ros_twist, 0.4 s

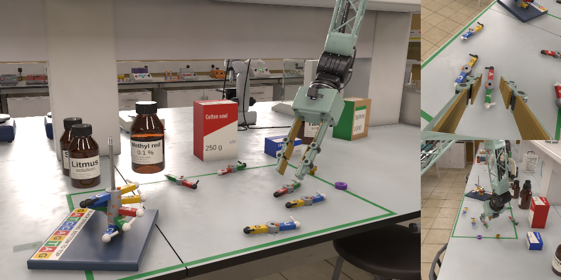R 458 -493 967, 57 23 -79, 37 -93 0, 49. Base. Camera 1090 321 1296, -41 -88 -24, -91 42 1

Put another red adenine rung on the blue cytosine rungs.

twist: {linear: {x: 0.017, y: 0.007, z: -0.064}, angular: {x: 0.01, y: 0.02, z: 0.00}}
gripper: {position: 0.049}
cmd_vel: {linear: {x: 0.000, y: 0.000}, angular: {z: 0.000}}
